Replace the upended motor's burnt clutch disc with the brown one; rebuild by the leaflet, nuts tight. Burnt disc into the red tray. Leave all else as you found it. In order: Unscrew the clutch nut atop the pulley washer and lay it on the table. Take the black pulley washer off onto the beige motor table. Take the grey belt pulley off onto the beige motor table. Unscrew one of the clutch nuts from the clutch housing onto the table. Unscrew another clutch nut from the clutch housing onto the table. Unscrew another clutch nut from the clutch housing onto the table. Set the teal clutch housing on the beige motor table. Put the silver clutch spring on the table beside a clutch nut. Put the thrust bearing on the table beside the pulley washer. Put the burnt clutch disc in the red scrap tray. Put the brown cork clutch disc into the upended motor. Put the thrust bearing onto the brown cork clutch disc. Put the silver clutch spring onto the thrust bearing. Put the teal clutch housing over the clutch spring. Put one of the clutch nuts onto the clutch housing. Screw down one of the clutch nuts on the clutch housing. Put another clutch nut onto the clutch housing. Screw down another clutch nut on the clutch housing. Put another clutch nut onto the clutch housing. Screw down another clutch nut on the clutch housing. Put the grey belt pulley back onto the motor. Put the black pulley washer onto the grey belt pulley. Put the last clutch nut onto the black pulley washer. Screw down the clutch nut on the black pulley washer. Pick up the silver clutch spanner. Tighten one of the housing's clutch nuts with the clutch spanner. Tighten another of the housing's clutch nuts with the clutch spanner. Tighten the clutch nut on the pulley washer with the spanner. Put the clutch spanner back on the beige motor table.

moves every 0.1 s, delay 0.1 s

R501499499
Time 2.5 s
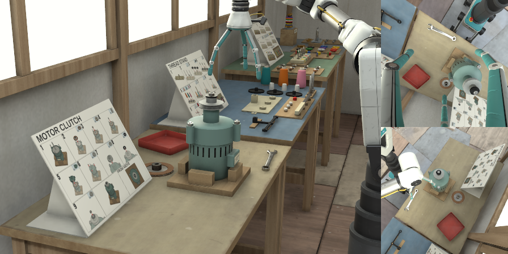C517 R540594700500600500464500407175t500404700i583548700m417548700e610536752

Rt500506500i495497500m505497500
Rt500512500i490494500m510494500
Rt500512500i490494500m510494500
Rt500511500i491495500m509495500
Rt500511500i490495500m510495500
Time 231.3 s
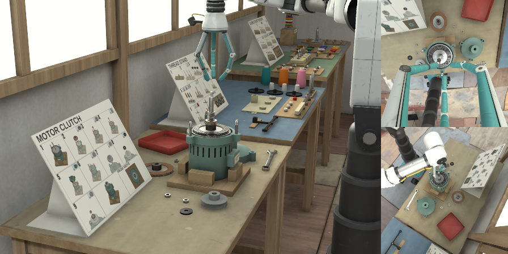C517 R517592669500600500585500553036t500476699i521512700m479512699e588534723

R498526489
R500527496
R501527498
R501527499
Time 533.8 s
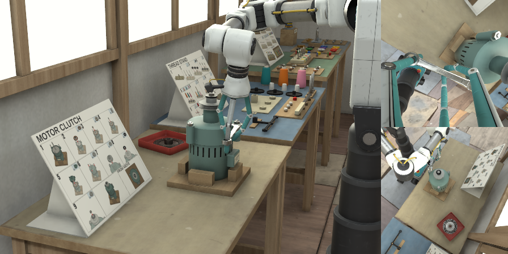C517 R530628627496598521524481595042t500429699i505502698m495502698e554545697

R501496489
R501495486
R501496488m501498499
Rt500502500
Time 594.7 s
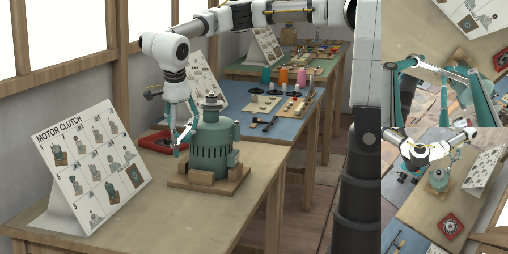C517 R493629622509596527522472594039t500434700i503502699m493502699e538543674

R493499502500504500500
R493499502500505500500
R494499504500506501500
R495499505501506501500
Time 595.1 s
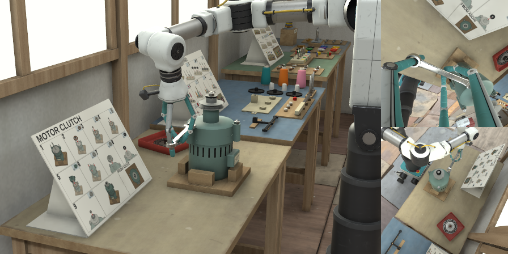C517 R491629623510596526526472593039t500434700i502502698m492502699e538543673

R497498504501505500500
hold
R501499499500500500500
R501499499
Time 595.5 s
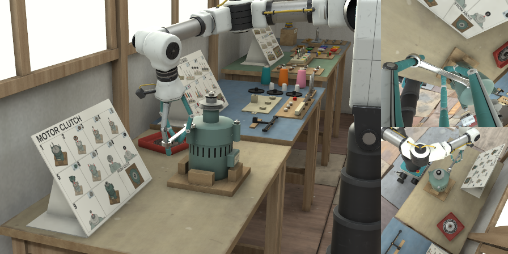C517 R489629624511596526532472591039t500434700i502502698m492502699e538543673

R501499499
hold
R500499501500502500500
R499499504500504500500
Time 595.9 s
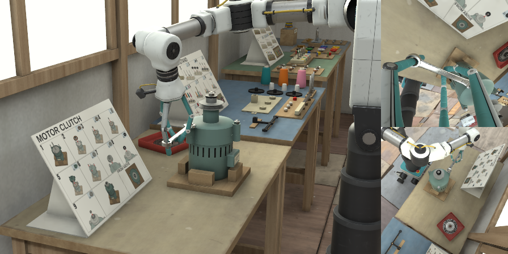C517 R489629624511596526531472591039t500434700i502502698m492502699e538543673

R499499507500505500500
R498499506500504500500
R496498505501507500500
R492498504501510500500
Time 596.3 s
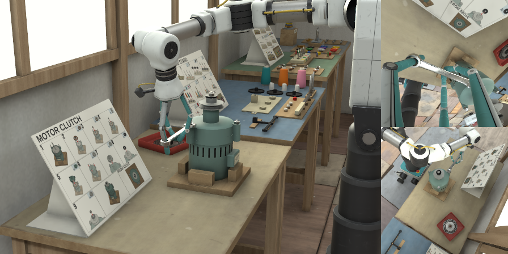C517 R489629627512596525536473589039t500434700i503502698m493502699e538543674

R491499504501511500500
R491499504500510500500t500499500m504500499
R491498504t500499500
hold
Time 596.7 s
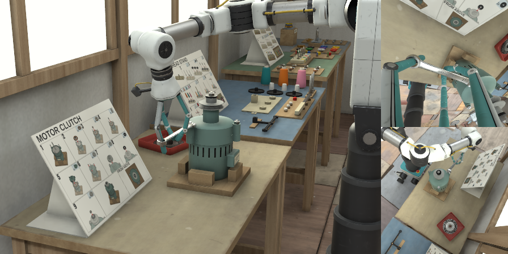C517 R488629627515596524544472586038t500435700i503502698m493502699e538544673

R494499503501505501500
hold
hold
hold
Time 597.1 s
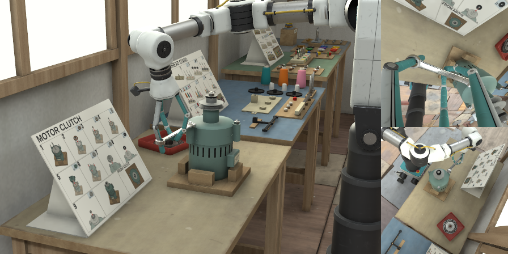C517 R487629628515596523545473585039t500435700i503502698m492502699e538544673

R492498504501508500500
R489498506501511500500
R488498507501512500500
R489499507500511500500
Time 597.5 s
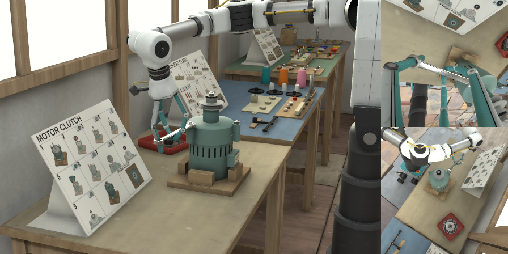C517 R486629628516596523549472583039t500435700i503502698m492502700e538544673

R492499505500509500500
hold
hold
hold
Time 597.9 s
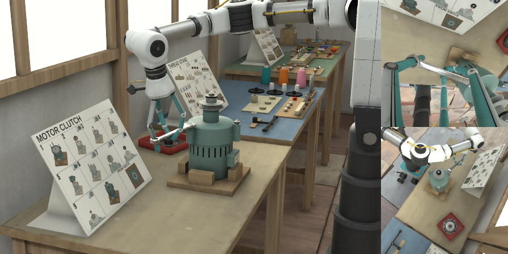C517 R485629629517596521553473580039t500435700i503502698m492502700e538545672

R492498505501508500500
R490498507501511500500
R489499508501512500500
R490499507501511501500
R492499506
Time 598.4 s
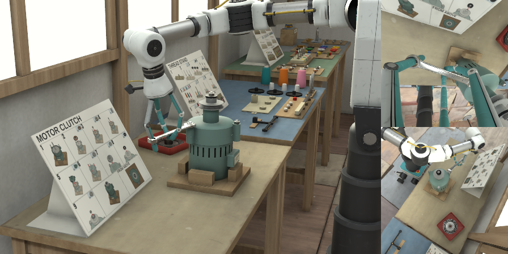C517 R483629630519596520557472577039t500435700i503502698m492502700e537545672

hold
hold
hold
R491498507501510500500
R488498510501514500500
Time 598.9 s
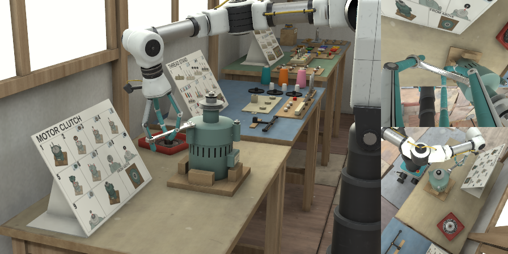C517 R483629631519596520560473575039t500435700i503502698m492502700e537545672

R489498510501514500500
hold
hold
hold
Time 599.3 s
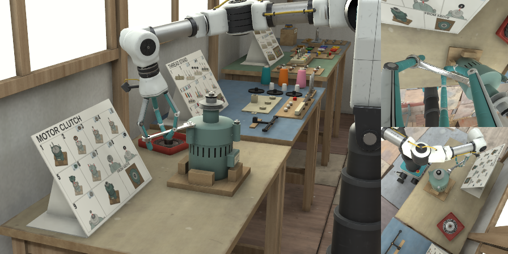C517 R481629632521596519566472570039t500435700i503502698m492502700e537545671

R492499509501510500500
R489499511500514500500
R489499511
R492499508501510500500
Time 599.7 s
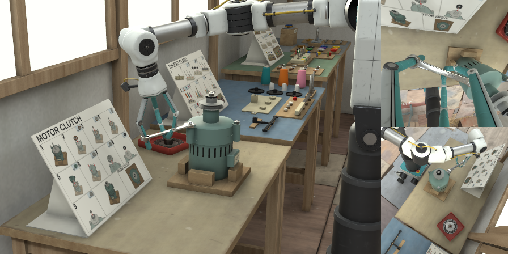C517 R480629633521596518569472567039t500435700i503502698m492502700e537545671

hold
hold
R495498506
R495498507
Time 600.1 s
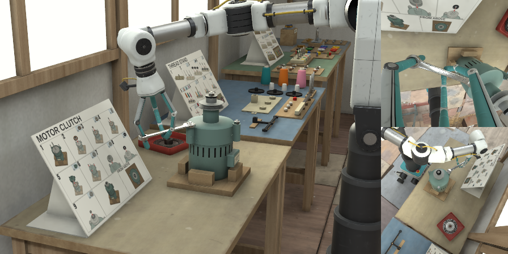C517 R479629633522596517571472564038t500435700i503502698m492502700e537546670

R492498509501510500500
R490499512501513500500
R491499512501513500500
hold
hold
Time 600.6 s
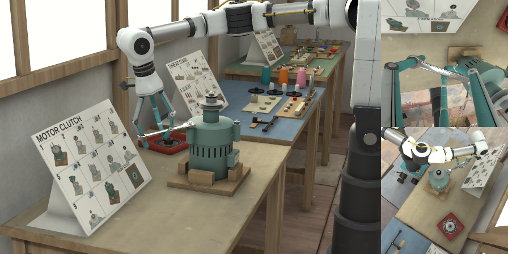C517 R479629634523596515574472561038t500436700i504502699m493503699e537546670

Rt500499500
Rm503499499
R492498510501508500500
R495498507501504500500m502499499
R499498503501499500500
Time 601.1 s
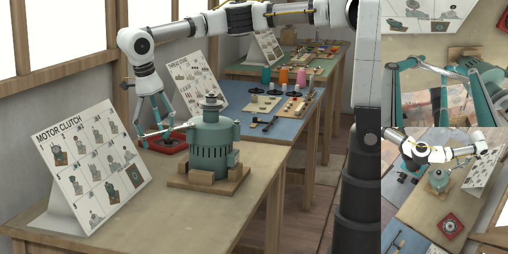C517 R479629634523596516574473561038t500436701i504502699m493502699e537546670

R503499499501495500500
R505499495501493500500
R505499493500494500500i497500499
R503498491500497499500t500502500m503500499
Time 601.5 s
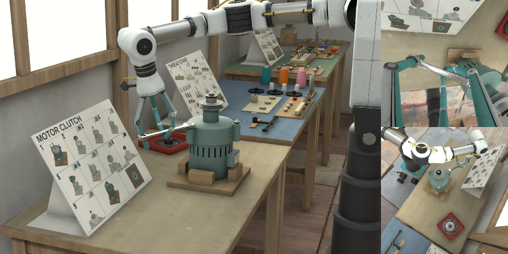C517 R479629634521596518569473567040t500433700i502502698m491502700e537545671

R500498489500499499500
R497498486t500501500m502499499
R495497485i495499498
R494496484
